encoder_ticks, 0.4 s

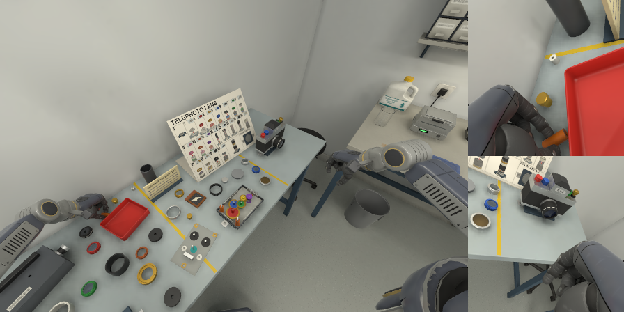R joints 86 74 -88 96 74 -57 -1, 483 -399 191, 0 0 -100, 99 17 0, 25, tips 15 19 124, 15 74 126, 6 44 74, -10 41 66, -22 39 59. L joints 73 62 -98 59 88 -36 -31, 532 460 15, 0 0 -100, -99 17 0, 2, tips 15 -35 125, 16 -58 126, 6 -44 68, -10 -41 60, -22 -40 55. Torso joints 687. Base. Camera 114 -9 701, 70 -8 -71, -11 -99 0
3029,2886,1050,3141,2895,1403,2037,25,15,19,124,15,74,126,6,44,74,-10,41,66,-22,39,59,2884,2752,937,2721,3044,1640,1700,2,15,-35,125,16,-58,126,6,-44,68,-10,-41,60,-22,-40,55,687,0,0,2048

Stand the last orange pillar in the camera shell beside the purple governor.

3029,2886,1050,3141,2896,1403,2037,25,15,19,124,15,74,126,6,44,74,-10,41,66,-21,39,59,2890,2761,937,2735,3038,1633,1714,0,16,-41,123,17,-52,124,6,-44,67,-10,-41,60,-21,-40,54,687,0,0,2048
